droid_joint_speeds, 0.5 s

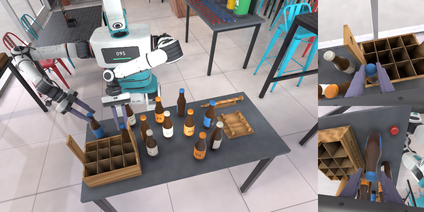R joints 119 70 -122 119 -57 56 -51, 394 -182 209, 4 58 -82, -100 7 0, 48. L joints 114 8 -109 108 -105 80 112, 490 11 222, 56 11 -82, 18 -98 -1, 29. Torso joints 351. Base. Camera 1031 239 936, -68 -5 -73, 1 100 -7

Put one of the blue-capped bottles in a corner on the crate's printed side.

[0.00, 0.00, 0.00, -0.01, 0.00, 0.00, 0.00, 0.93, -0.02, 0.00, -0.02, 0.00, -0.04, -0.01, 0.02, 0.63, 0.000, 0.000, 0.000, 0.000]
